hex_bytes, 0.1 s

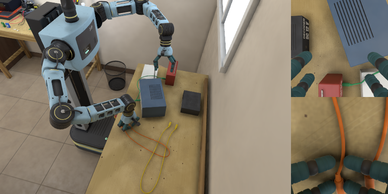R -77 951 574, 0 100 0, -72 0 -69, 8, tips 19 -12 109, 19 13 110, -19 12 110, -19 -12 110. L 127 738 844, 2 94 -35, -96 12 25, 77, tips 18 47 131, 19 -46 132, -19 -46 132, -19 47 131. Base. Camera 946, 2 77 64, 100 -2 0

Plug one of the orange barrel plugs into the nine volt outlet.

81C8107E1810805744F158008008008007ED7F28008008008008008008008008008008008004FD800800800800800800800800800800800800800800800
